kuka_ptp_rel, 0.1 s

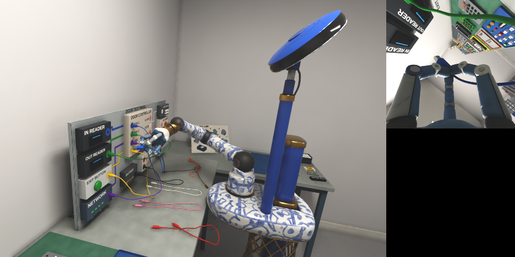R joints 49 86 117 116 107 -38 78, 504 271 350, 29 91 -29, -95 24 -19, 1, tips 0 -9 130, 8 0 135, -8 0 135. Torso joints 572. Base. Camera 137 1055 663, 19 -95 -24, -97 -22 8

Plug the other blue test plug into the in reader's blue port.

PTP_REL {A1 -0.49, A2 -1.67, A3 -1.96, A4 -0.64, A5 -11.34, A6 4.56, A7 13.78}
GRIP(14.0)
